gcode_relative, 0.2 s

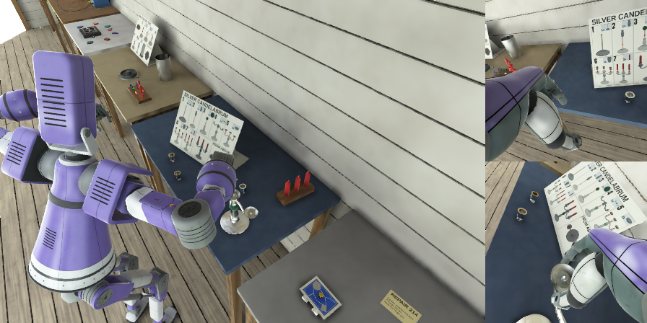R 355 -342 177, -2 -2 -100, 80 59 -3, 46, tips 15 15 125, 23 76 125, 6 76 126, -10 40 65. L 381 264 252, 4 -34 -94, -100 -9 -1, 37, tips 15 -11 124, 15 -82 125, 6 -44 74, -10 -40 66. Base. Camera -294 -773 1035, 64 32 -70, 43 -90 -1

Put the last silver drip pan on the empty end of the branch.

T1 G91 G1 X0.0 Y0.0 Z0.0 A0.0 B0.0 C0.0 S52.1
T1 M100 (thumb) 0.3 -3.2 0.0
T1 M100 (index) 0.0 3.3 0.0
T1 M100 (middle) 0.0 3.5 -0.1
